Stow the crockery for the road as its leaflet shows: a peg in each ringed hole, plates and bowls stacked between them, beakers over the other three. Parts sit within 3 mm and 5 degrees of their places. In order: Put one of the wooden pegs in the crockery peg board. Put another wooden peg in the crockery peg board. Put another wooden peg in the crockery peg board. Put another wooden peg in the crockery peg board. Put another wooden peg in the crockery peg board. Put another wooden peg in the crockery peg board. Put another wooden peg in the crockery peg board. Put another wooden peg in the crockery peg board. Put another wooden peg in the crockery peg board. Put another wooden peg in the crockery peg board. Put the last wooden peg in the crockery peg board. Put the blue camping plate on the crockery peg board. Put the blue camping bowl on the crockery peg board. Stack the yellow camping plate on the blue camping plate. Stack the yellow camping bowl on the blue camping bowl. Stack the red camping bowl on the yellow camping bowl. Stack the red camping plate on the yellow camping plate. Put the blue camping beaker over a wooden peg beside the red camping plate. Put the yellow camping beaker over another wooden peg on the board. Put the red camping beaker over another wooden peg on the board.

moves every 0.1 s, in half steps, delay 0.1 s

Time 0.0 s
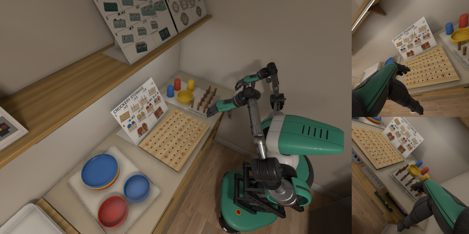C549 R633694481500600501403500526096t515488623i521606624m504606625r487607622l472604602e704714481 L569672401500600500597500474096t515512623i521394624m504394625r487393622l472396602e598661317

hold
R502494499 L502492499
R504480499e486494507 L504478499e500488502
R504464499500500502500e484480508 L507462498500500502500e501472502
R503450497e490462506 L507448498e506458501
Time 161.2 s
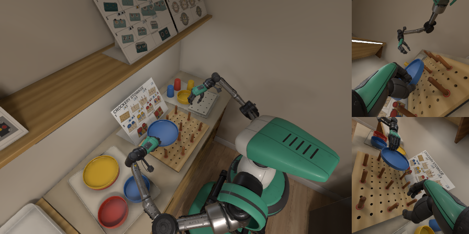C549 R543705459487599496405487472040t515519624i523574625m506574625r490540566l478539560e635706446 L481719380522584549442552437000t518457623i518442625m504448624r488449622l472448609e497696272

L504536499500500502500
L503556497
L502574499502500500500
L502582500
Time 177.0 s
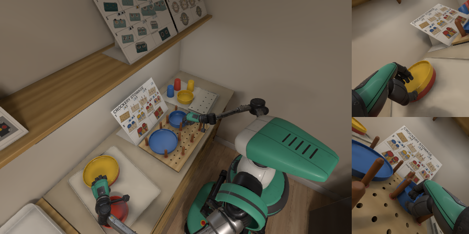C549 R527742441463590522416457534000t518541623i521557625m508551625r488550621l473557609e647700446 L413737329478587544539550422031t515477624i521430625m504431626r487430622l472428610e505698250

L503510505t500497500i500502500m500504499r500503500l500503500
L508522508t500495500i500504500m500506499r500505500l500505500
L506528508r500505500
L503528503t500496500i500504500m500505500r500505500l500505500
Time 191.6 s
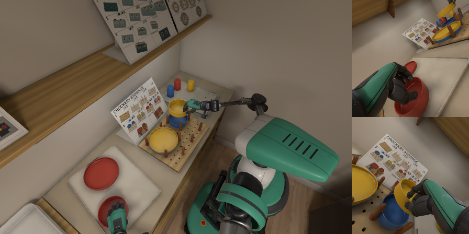C549 R527713442465591520420459545000t517539624i523556625m502549625r488551621l473559609e644692448 L444731290484590540534543416031t515476625i521430625m504430625r488430621l473428609e533681220

L489524469500492500500
hold
L500500500
hold
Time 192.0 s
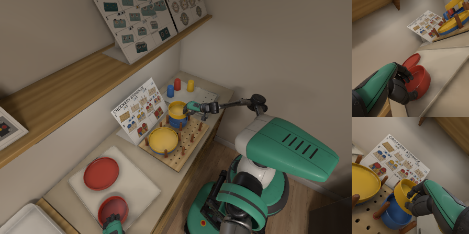C549 R526714441464591520420459544000t517539624i523556625m502549625r488551621l473559609e643692448 L441737282482590539540543419031t515476625i521430625m504430625r488430621l473428609e534682220

R502498500
R504504501
R506508499498500500500
R504510499
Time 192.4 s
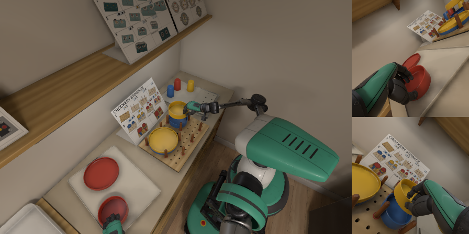C549 R527715441464591520420459544000t517539624i523556625m502549625r488551621l473559609e644692448 L441736282482590538540543419031t515476625i521430625m504430625r488430621l473428609e534682220

R502512500
R500530500
R500546500
R502554500
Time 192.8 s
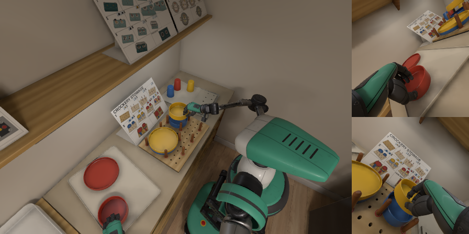C549 R527719441465592519420460544000t517539624i523556625m502549625r488551621l473559609e645693448 L441736282482590538540543419031t515476625i521430625m504430625r488430621l473428609e534682220

R502550500
R502534500
R500518498501500502500
hold
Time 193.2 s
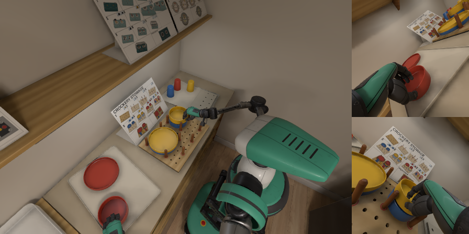C549 R527729441465592519420460544000t517539624i523556625m502549625r488551621l473559609e646696447 L441736282482590538540543419031t515476625i521430625m504430625r488430621l473428609e534682220

hold
hold
L499514504t500495500i500502500m500503500r500502500l500502500
R500498500 L499528506t500493500i500504500m500505500r500504500l500505500
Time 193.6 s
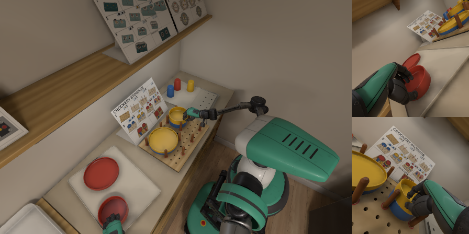C549 R527730441464591519420459544000t517539624i523556625m502549625r488551621l473559609e646696447 L441736282482590538540543419031t515476625i521430625m504430625r488430621l473428609e534682220

L499534506498500500500t500493500i500504500m500505500r500504500
L500534502t500494500i500504500m500505500r500504500l500505500
L502526500t500495500i500504500m500505500r500504500l500505500
L502516499t500495500i500505500m500505500r500504500l500505500
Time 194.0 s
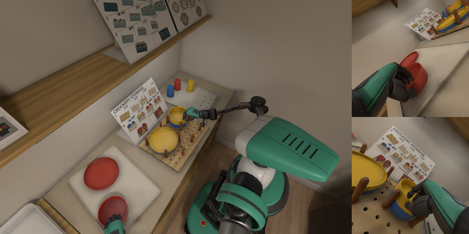C549 R527730441464591519420459544000t517539624i523556625m502549625r488551621l473559609e646696447 L440743284482591538540542419019t515469625i521434625m504436626r488434621l473433609e532683221

Lt500495500i500505500m500506500r500504500l500505500
Lt500494500i500505500m500506500r500504500l500505500
Lt500494500i500505500m500506500r500504500l500506500
Lt500494499i500505500m500506499r500504500l500500499
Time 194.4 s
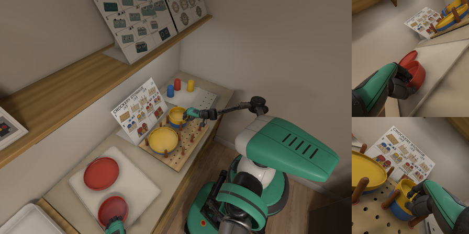C549 R527730441464591519420459544000t517539624i523556625m502549625r488551621l473559609e646696447 L440745283482591538540542419007t515463625i521440625m504443626r488439621l473439610e531683221

Lt500497499i500502500m500503500r500505500l500501499
Lt501483494i499508497m500503498r500507500l500502499
L500492500t503470486i499515493m500506496l500501500
L500482500t503470486
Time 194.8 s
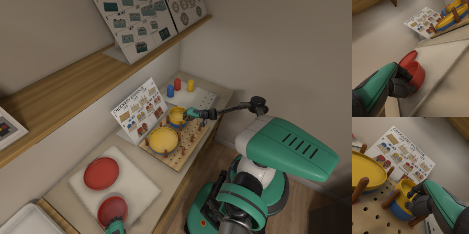C549 R527730441464591519420459544000t517539624i523556625m502549625r488551621l473559609e646696447 L440745283482591538540542419002t516461625i521441626m504447626r488445622l473440609e531683221

L500470500i499515494m500507497r500504498l500501500
L500464500i499516494r501505498
L500472500501500502500t501473488l500502500
Lt502470485i499518493m501508496
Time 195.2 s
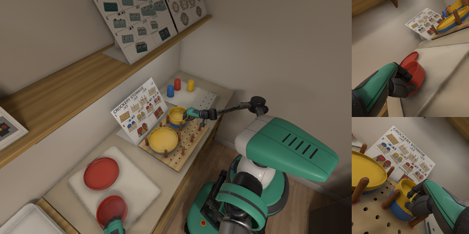C549 R527730441464591519420459544000t517539624i523556625m502549625r488551621l473559609e646696447 L440740283482591537540541418000t516458624i521441625m503447625r487447622l473441609e532682220

Lt502466482i499520491m501508495r500505498l500502500
Lt503463479i499522490m501509494r500506497l501503499
Lt504464480
Lt503463479l500502499
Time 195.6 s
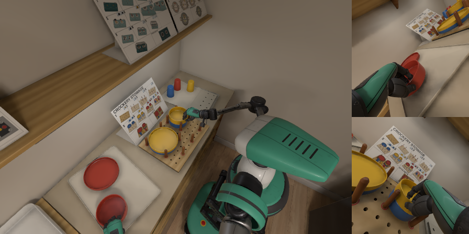C549 R527730441464591519420459544000t517539624i523556625m502549625r488551621l473559609e646696447 L440739283481591538540542419000t517459624i523442625m503448625r487447622l473441609e533682220

Lt502467481r501502499
Lt499469483m502507497r501501500
Lt497470483
Lt496470483i504521491r500502499
